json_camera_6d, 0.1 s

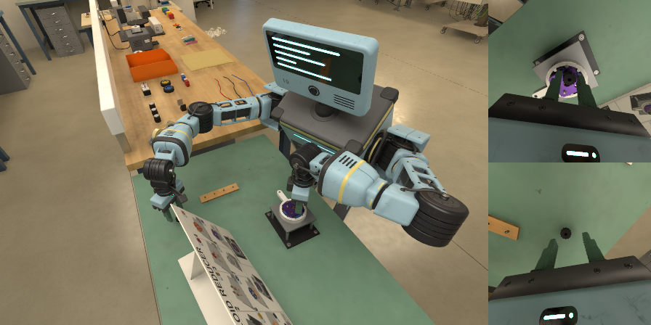R -245 177 934, 5 74 67, -44 62 -65, 48. L 181 142 864, 6 73 68, -30 66 -69, 29. Base. Camera 809, -5 -74 -68
{"right": {"position": [-0.245, 0.177, 0.934], "rotation": [0.898, 0.258, -0.356, -0.437, 0.620, -0.652], "gripper": 0.048}, "left": {"position": [0.181, 0.142, 0.864], "rotation": [0.953, 0.159, -0.256, -0.296, 0.661, -0.689], "gripper": 0.029}, "base": [0.000, 0.000, 0.000]}

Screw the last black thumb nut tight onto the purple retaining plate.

{"right": {"position": [-0.245, 0.177, 0.934], "rotation": [0.898, 0.258, -0.356, -0.437, 0.620, -0.652], "gripper": 0.048}, "left": {"position": [0.181, 0.141, 0.864], "rotation": [0.985, 0.068, -0.159, -0.162, 0.678, -0.717], "gripper": 0.029}, "base": [0.000, 0.000, 0.000]}
